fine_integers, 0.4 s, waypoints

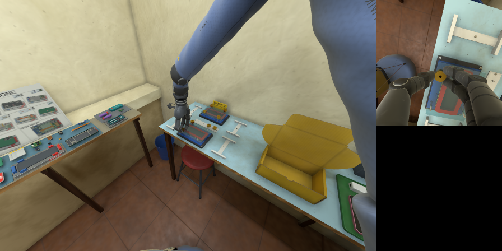R 713 118 67, 0 0 -100, 94 -34 0, 16, tips 0 -20 177, 15 17 178, -15 19 178. Base. Camera 140 9 581, 76 9 -64, 12 -99 0
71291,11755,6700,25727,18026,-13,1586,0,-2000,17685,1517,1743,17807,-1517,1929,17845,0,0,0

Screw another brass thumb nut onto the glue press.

71457,11829,6642,30850,5912,-48,86,0,-1264,17385,1517,1207,17613,-1517,1141,17591,4,-10,-6
